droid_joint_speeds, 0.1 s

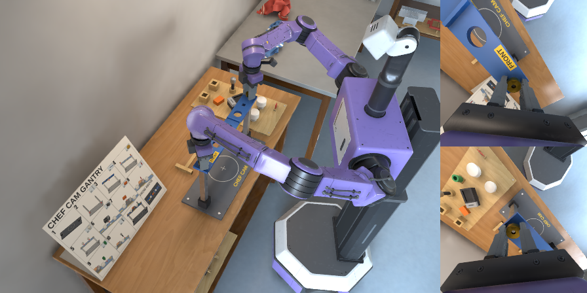R joints 108 53 92 109 61 127 157, 456 -201 251, 0 0 -100, -57 82 0, 27. L joints 122 21 60 66 90 106 -156, 600 151 251, 0 0 -100, -36 93 0, 29. Torso joints 688. Camera 488 899 1269, 5 -63 -78, -100 -9 1

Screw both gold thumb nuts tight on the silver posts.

[0.00, 0.00, 0.00, 0.00, 0.00, 0.00, 0.00, 1.00, 0.00, 0.00, 0.00, 0.00, 0.00, 0.00, 0.00, 1.00, 0.000]
